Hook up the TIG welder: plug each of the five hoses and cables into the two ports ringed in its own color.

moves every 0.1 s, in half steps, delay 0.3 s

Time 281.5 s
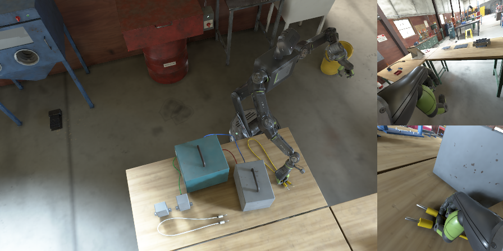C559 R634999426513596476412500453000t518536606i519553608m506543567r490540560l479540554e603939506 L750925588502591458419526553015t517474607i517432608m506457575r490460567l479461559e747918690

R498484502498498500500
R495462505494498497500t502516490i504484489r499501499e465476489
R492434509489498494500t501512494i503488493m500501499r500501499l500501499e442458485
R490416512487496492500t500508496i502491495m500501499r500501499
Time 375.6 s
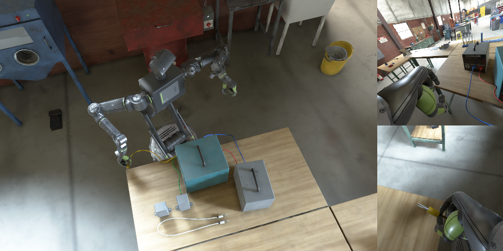C559 R365987455557572462419556484000t517535606i519553609m507545562r490543555l478542550e310927537 L546924558504591458417526549015t517474607i517432608m506457575r490460567l479461559e539919659

R567506445502484511500
R567504445500490510500
R567504447499498508500
R565502447495504507500
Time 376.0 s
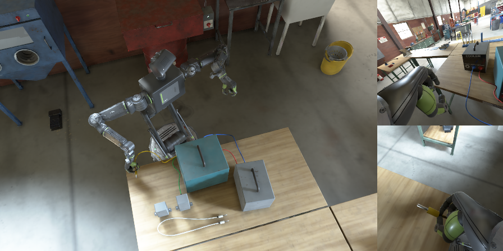C559 R380989444556578472417549472000t517535606i519553609m507545562r490543555l478542550e315925514 L546924557504591458417526549015t517474607i517432608m506457575r490460567l479461559e538919659

R563500445493506507500
R563500445495508507500
R563500445495508507500
R561502444493508507500
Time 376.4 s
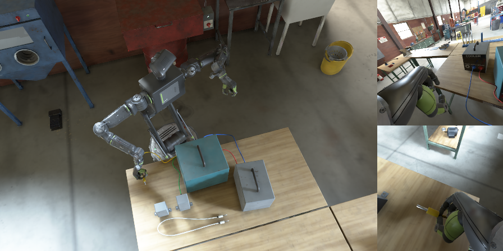C559 R394990432551581471415543471000t517535606i519553609m507545562r490543555l478542550e328919493 L546924557504591458417526549015t517474607i517432608m506457575r490460567l479461559e538919659

R560506442493508507500
R553510443493506507500t502511495i502490494m500500501r500500501e580508454
R542514449495504503500t502512493i503488492l500500501e565516469
R528516458498502502500t502514492i503487491 Le500502498
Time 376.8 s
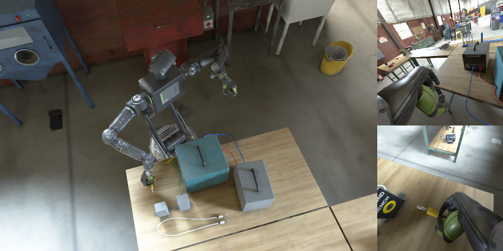C559 R408991419545582465411538474000t517535606i519553609m507545562r490543555l478542550e345915477 L546925557504591458417526549015t517474607i517432608m506457575r490460567l479461559e538919659

R518512469t502516491i503485489
R512508478t503517490i504484488
R506504491t503516491i504485490
Rt502512494i502489493m500501499r500500499l500500499
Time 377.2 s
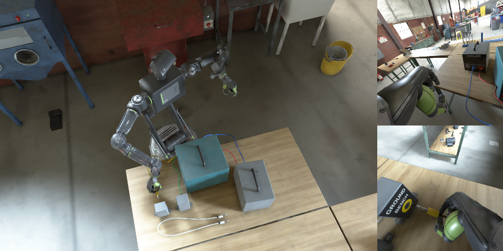C559 R417995408542582462409534476000t517536606i519553608m507545563r490543556l478542551e360917470 L546924557504591458417526549015t517474607i517432608m506457575r490460567l479461559e538919659

Rt501509496i502491495
R498498502
Rl501500500
hold
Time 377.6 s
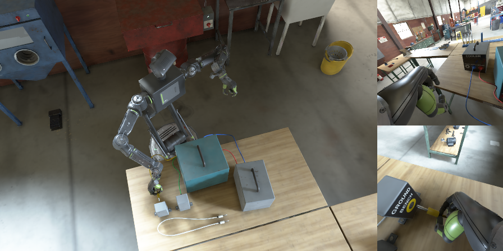C559 R418996406542582462409535476000t517536606i519553608m507545562r490543556l478542551e363918469 L546924557504591458417526549015t517474607i517432608m506457575r490460567l479461559e538919659

hold
hold
hold
R497496504
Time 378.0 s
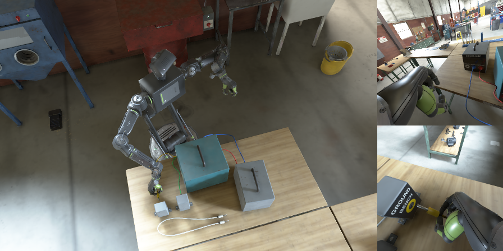C559 R418996406542582461409534476000t517535606i519553608m507546562r490543555l478542550e363918469 L546925557504591458417526549015t517474607i517432608m506457575r490460567l479461559e538919659

hold
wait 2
R503504494
R506512487
R509516483
